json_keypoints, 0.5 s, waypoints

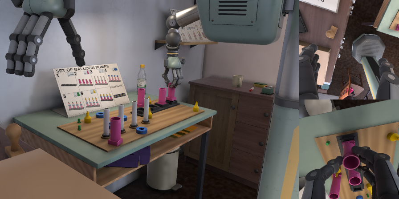R 452 -536 117, -4 2 -100, -95 31 4, 30, tips 0 -21 144, 23 14 145, 0 27 147, -23 15 145. L 333 353 323, 0 0 -100, 0 -100 0, 126, tips 0 76 145, 23 -74 147, 0 -74 147, -23 -74 147. Base. Camera -74 724 398, 44 -86 -26, -88 -47 5
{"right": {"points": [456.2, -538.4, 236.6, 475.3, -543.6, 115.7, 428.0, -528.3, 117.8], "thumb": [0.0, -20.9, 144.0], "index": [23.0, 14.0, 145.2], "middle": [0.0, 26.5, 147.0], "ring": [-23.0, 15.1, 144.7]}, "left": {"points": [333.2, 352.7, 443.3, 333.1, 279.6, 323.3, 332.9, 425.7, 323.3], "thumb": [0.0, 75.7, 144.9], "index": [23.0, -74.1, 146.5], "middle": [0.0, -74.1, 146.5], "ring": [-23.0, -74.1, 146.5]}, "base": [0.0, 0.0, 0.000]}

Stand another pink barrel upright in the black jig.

{"right": {"points": [457.9, -538.1, 219.6, 470.0, -540.8, 98.9, 436.1, -529.9, 100.5], "thumb": [0.0, -10.6, 140.8], "index": [23.0, 12.3, 144.7], "middle": [0.0, 11.7, 143.2], "ring": [-23.0, 15.0, 144.7]}, "left": {"points": [332.9, 353.6, 443.1, 332.8, 280.6, 323.1, 332.7, 426.7, 323.1]}}
